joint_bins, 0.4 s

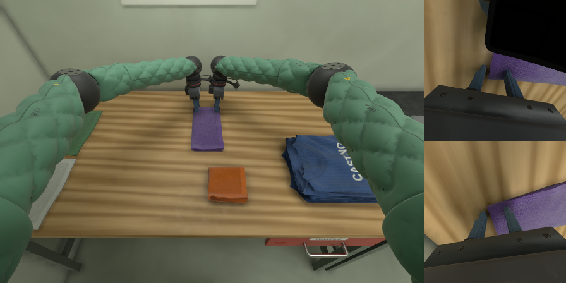R joints 80 11 -104 50 101 -76 -53, 972 -23 821, -15 7 -99, -99 -1 15, 39. L joints 79 16 -99 54 96 -78 -53, 969 76 821, -15 -6 -99, -99 0 15, 40. Torso joints 742. Base. Head 0 48. Camera 149 1 1498, 66 0 -75, 0 -100 0

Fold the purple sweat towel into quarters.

125 126 129 123 128 128 125 80 125 126 129 124 128 128 126 81 128 128 128 128 128 128
